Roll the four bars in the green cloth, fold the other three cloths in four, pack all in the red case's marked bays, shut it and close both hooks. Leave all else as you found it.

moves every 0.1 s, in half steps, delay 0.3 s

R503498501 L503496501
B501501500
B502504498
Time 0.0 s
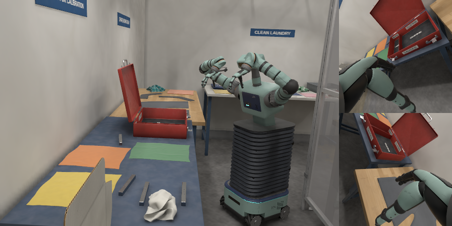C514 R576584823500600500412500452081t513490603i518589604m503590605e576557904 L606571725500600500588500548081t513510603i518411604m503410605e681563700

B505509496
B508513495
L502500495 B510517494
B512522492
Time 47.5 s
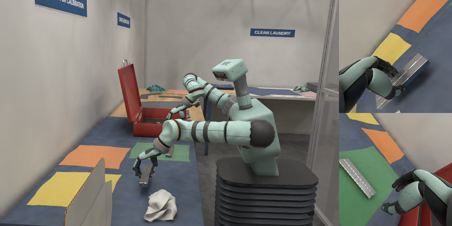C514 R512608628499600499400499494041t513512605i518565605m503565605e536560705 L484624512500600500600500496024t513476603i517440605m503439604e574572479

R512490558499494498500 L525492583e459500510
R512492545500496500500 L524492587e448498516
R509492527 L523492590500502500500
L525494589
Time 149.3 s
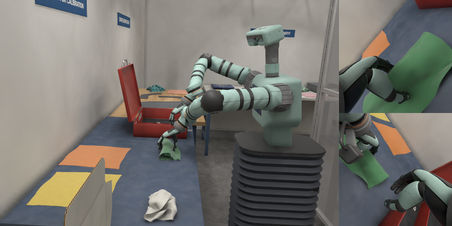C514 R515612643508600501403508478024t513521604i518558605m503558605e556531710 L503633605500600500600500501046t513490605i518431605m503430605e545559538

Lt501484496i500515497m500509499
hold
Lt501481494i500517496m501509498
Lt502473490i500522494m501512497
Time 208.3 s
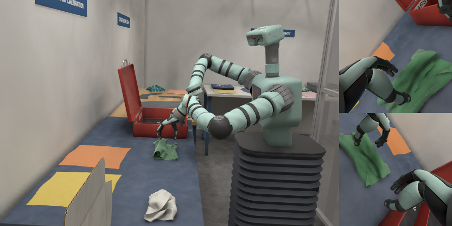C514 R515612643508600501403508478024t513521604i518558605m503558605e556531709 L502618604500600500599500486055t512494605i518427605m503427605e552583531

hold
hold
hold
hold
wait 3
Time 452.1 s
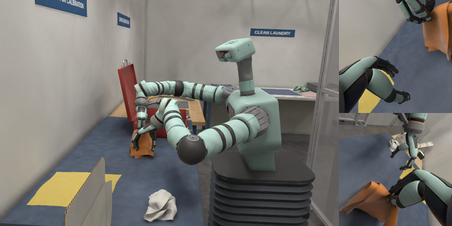C514 R473606586500600500495500400000t513530605i519541605m503543605e514566668 L479612548500600500599500483050t513492605i518430605m503429605e521585474

hold
hold
hold
hold
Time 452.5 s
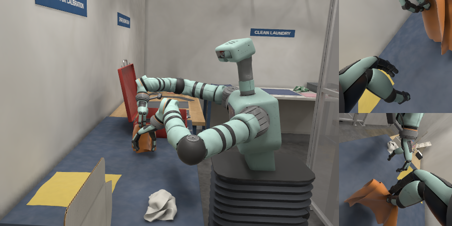C514 R473600588500600500493500400000t513530605i519541605m503543605e515563669 L479612548501600500599499483050t513492605i518430605m503429605e521585474

hold
hold
hold
R501502504
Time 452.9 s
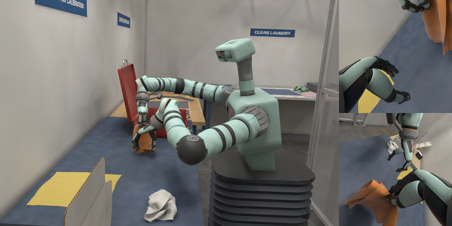C514 R473600588500600500493500400000t513530605i519541605m503543605e515563669 L479612548501600500599499483050t513492605i518430605m503429605e521585474

R502506506500498500500
R502508506500496500500
R503510507500496500500
R502514510500496500500
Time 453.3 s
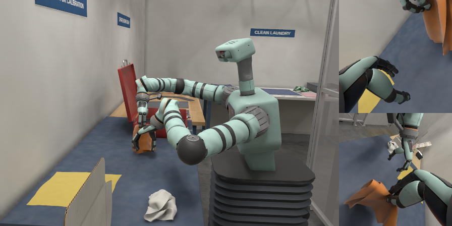C514 R473601588500600500494500400000t513530605i519541605m503543605e515563670 L479612548500600500599499483050t513492605i518430605m503429605e521585474

R503518512
R503524518
R503532523
R504542531
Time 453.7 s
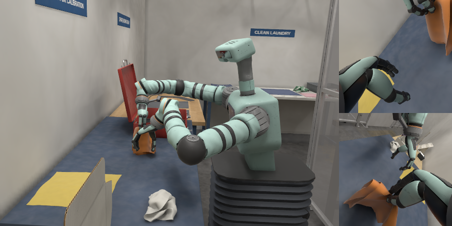C514 R473604590500600500497500400000t513530605i519541605m503543605e515566670 L479612548500600500599499483050t513492605i518430605m503429605e521585474

R504548537
R505546539
R505542539
R504536542
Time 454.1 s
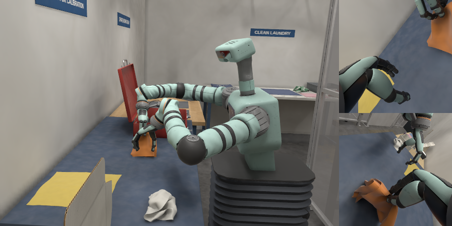C514 R473613596500600500497500400000t513530605i519541605m503543605e517570674 L479612548501600500599499483050t513492605i518430605m503429605e521585474

R504532542
R503528544
R503526546e515510522
R504524543
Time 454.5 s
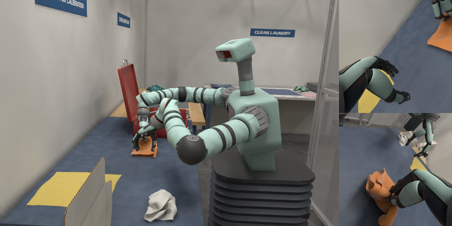C514 R474622604500600500497500400000t513530605i519541605m503543605e521576681 L479612548501600500599499483050t513492605i518430605m503429605e521585474

R504520542
R503516535
R503514529
R502508516
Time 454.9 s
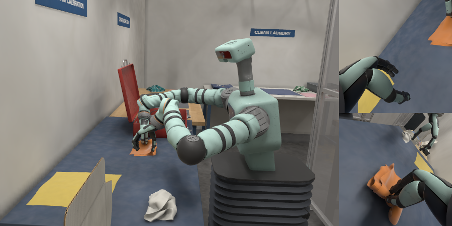C514 R474628614500600500497500400000t513530605i519541605m503543605e525579686 L479612548501600500599499483050t513492605i518430605m503429605e521585474

hold
hold
hold
hold
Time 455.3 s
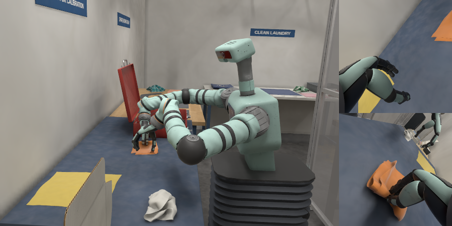C514 R474631619500600500497500400000t513530605i519541605m503543605e528581689 L479612548500600500599499483050t513492605i518430605m503429605e521585474

R502480488
R502462478
R503448469500502500500
R501440465500504500500
R501438471500504500500
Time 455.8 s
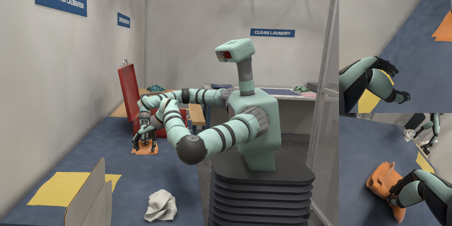C514 R474629618500600500497500400000t513530605i519541605m503543605e527580689 L479612548501600500599499483050t513492605i518430605m503429605e521585474

R503438480498504501500
R501438493498506501500
R503436503500508500500
R503432507500508500500e505458502
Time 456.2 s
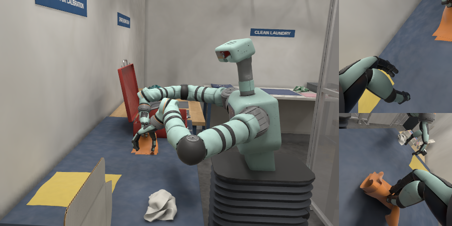C514 R474616611500600500494500400000t513530605i519541605m503543605e524574686 L479612548500600500599499483050t513492605i518430605m503429605e521585474

R503430512500510500500
R504430516500514500500
R506432519500516500500
R507436523500516500500
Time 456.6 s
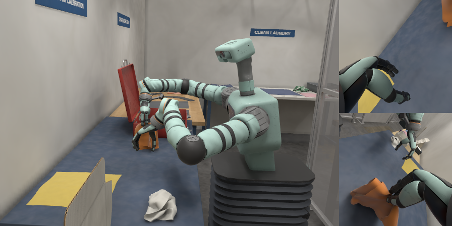C514 R474602612500600500488500401000t513530605i519541605m503543605e525566686 L479612548501600500599499483050t513492605i518430605m503429605e521585474

R507442523499518498500
R506452526500518500500
R506462530500518500500
R506470536500520500500
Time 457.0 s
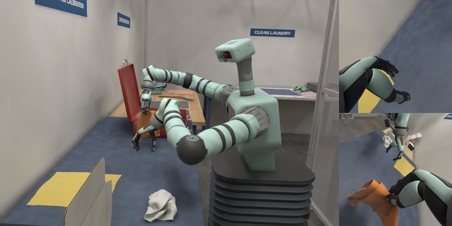C514 R475589616500600500476500403000t513530605i519541605m503543605e529558689 L479612548501600500599499483050t513492605i518430605m503429605e521585474

R508476546500524500500
R509480561502526499500
R512482573502528499500
R511484582500530500500
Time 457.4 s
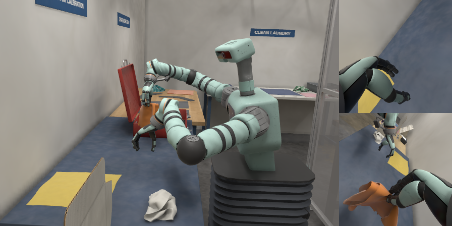C514 R476581623500600499461499408000t513530605i519541605m503543605e534553693 L479612548501600500599499483050t513492605i518430605m503429605e521585474

R510486589500530500500
R510486591502530499500
R510488589502532499500
R507492583500532500500e548490517
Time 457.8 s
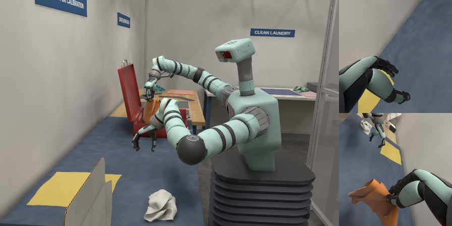C514 R477578640500600499442500419000t513530605i519541605m503543605e545551701 L479612548501600500599499483050t513492605i518430605m503429605e521585474

R506494575500530500500
R504496569502528499500
R500502565502528499500
R497506564500530500500
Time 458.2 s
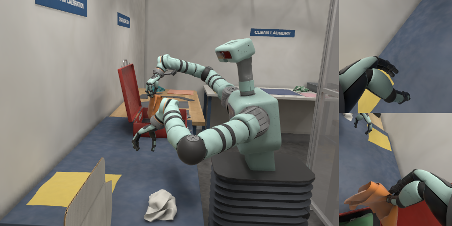C514 R479576660500600499424500435000t513530605i519541605m503543605e558550706 L479612548501600500599499483050t513492605i518430605m503429605e521585474

R495510562500530500500
R492512561502530499500
R492514561503532501500
R491518559503530501500
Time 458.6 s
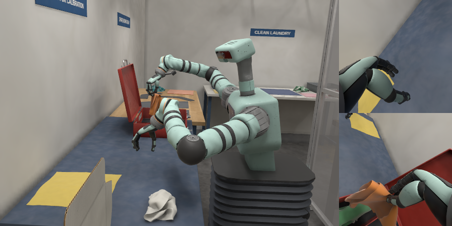C514 R478578674500600499412500453000t513530605i519541605m503543605e565550709 L479612548501600500599499483050t513492605i518430605m503429605e521585474

R490518556502528499500
R489518552500528500500
R488518550501528502500
R488516546503524501500
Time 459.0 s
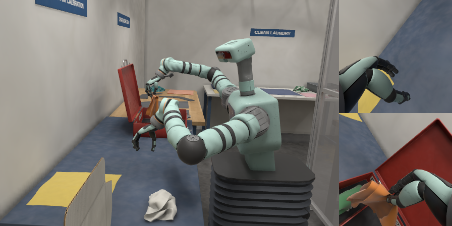C514 R476582688501600500403501474000t513530605i519541605m503543605e569550710 L479612548500600500599499483050t513492605i518430605m503429605e521585474

R490516540503522501500
R493512535501520502500
R496508527500516500500
R500502515
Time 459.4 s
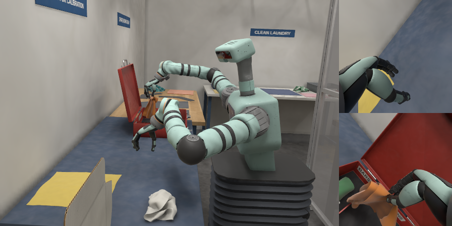C514 R473587699501600500400501494000t513530605i519541605m503543605e569552710 L479612548500600500599499483050t513492605i518430605m503429605e521585474

R501498504
hold
hold
hold
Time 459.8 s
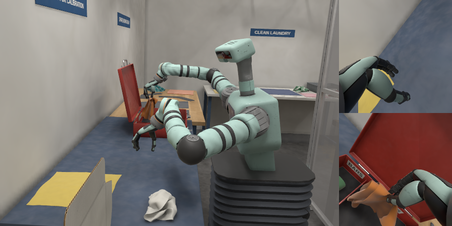C514 R472589704501600499400501503000t513530605i519541605m503543605e568552710 L479612548500600500599499483050t513492605i518430605m503429605e521585474

hold
hold
R502494495
hold
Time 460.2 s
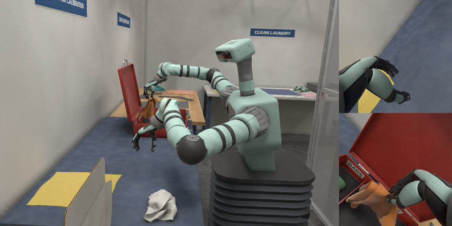C514 R472589704501600500400501503000t513530605i519541605m503543605e568552710 L479612548500600500599499483050t513492605i518430605m503429605e521585474

hold
hold
hold
hold
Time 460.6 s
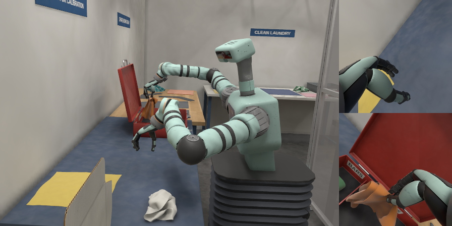C514 R472589704500600500400500503000t513530605i519541605m503543605e568552710 L479612548500600500599499483050t513492605i518430605m503429605e521585474

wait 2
R499498498
R487510505
R477524512
R473532513
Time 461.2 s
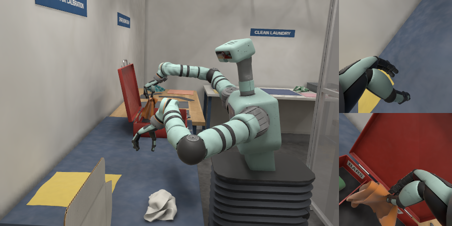C514 R472589704500600500400500503000t513530605i519541605m503543605e568552710 L479612548500600500599499483050t513492605i518430605m503429605e521585474

R477534512
R490530506
R503524501
R508520499
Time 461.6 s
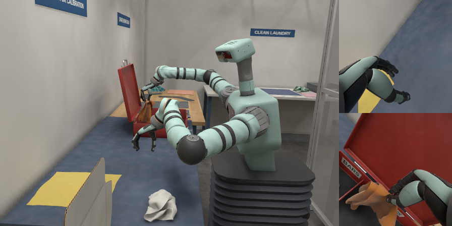C514 R467594706501600499400501503000t513530605i519541605m503543605e564554709 L479612548500600500599499483050t513492605i518430605m503429605e521585474

R513522499
R516530498
R523536497
R529542497
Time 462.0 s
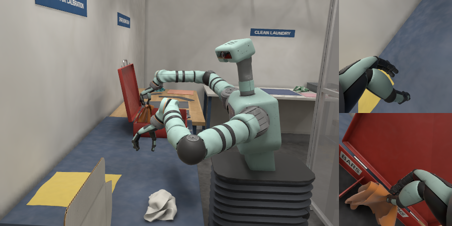C514 R466601707500600500400500503000t513530605i519541605m503543605e563556710 L479612548500600500599500483050t513492605i518430605m503429605e521585474

R535544497
R540542497
R540540497
R538534498
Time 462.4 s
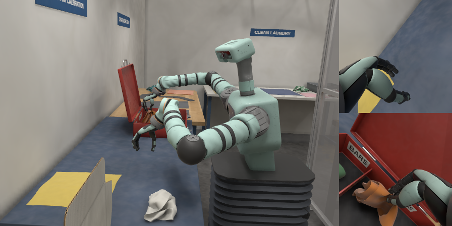C514 R470609707500600500400500503000t513530605i519541605m503543605e567557711 L479612548501600500599499483050t513492605i518430605m503429605e521585474

R540530497
R542530496
R542528496
R542524496
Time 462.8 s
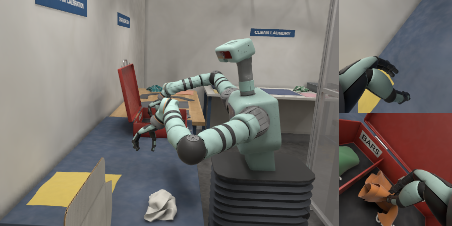C514 R479619707500600500400500503000t513530605i519541605m503543605e573556712 L479612548501600500599499483050t513492605i518430605m503429605e521585474

R540522497
R533518497
R527514498
R516506498
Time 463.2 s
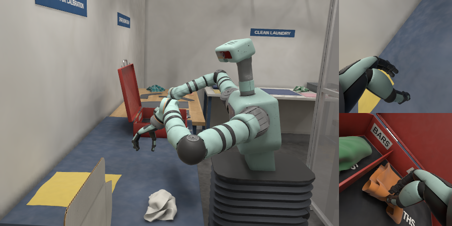C514 R488626707500600500400500503000t513530605i519541605m503543605e579554712 L479612548501600500599499483050t513492605i518430605m503429605e521585474

hold
hold
hold
Rt501509497i498495498m501499499
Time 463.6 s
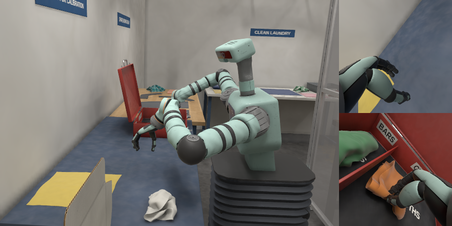C514 R493629706500600500400500503000t513530605i519541605m503543605e582553712 L479612548501600500599499483050t513492605i518430605m503429605e521585474

Rt500499499i499507501m500509501
Rt500487500i500520501m500519501
Rt500483500i500521500m500521500
Rt500485500i500519499
Rt500492500
Ri500504500
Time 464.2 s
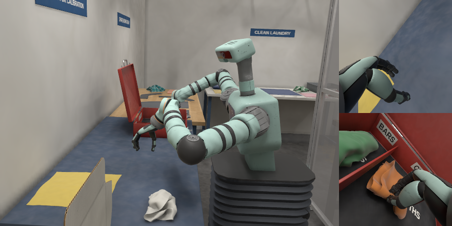C514 R493629706500600500400500503008t512528604i518547606m503551606e582553712 L479612548500600500599499483050t513492605i518430605m503429605e521585474

Ri500501500
hold
hold
hold
